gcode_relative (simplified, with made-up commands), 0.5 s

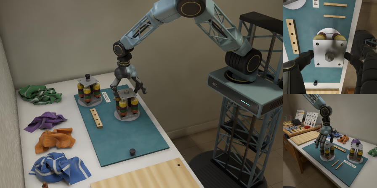R 537 -363 163, -4 -1 -100, -98 21 4, 86, tips 0 -57 176, 30 98 176, 0 52 178, -30 95 176. Camera 1274 897 1104, -46 -70 -55, -83 55 0

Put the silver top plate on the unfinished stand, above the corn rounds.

G91 G1 X-0.1 Y0.2 Z-2.1 A0.0 B0.0 C0.0 S90.3
M100 (thumb) 0.0 -21.9 1.5
M100 (middle) 0.0 31.1 4.2
